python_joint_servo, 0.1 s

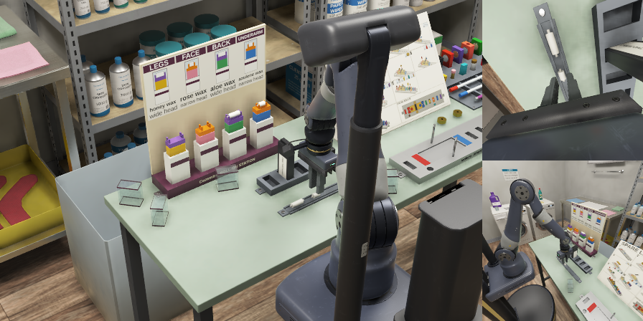R joints 24 33 108 0 38 -114, 391 -146 42, 0 0 -100, 100 -1 0, 19. Torso joints 510. Base. Camera -764 875 1245, 67 -45 -59, -57 -82 -2
arm.servo_j([0.417, 0.579, 1.887, 0.003, 0.671, -1.983])
arm.gripper.move(0.019)
torso.move(0.510)
base.move(0.000, 0.000, 0.000)

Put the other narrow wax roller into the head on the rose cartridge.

arm.servo_j([0.415, 0.612, 1.894, 0.003, 0.633, -1.982])
